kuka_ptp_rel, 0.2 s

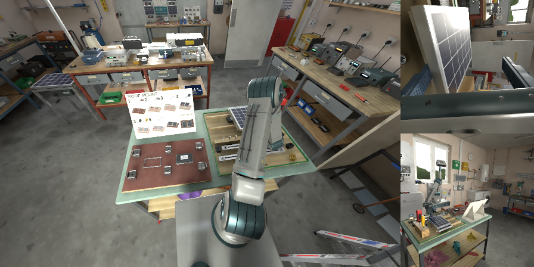R joints 22 52 -30 120 -44 -81 -64, 558 -311 121, 96 -1 -27, 27 0 96, 110. Torso joints 609. Base. Camera 0 137 736, 64 -11 -76, -17 -99 0

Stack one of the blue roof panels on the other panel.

PTP_REL {A1 0.53, A2 1.30, A3 0.40, A4 -0.04, A5 0.42, A6 -1.01, A7 -0.86}
GRIP(109.7)
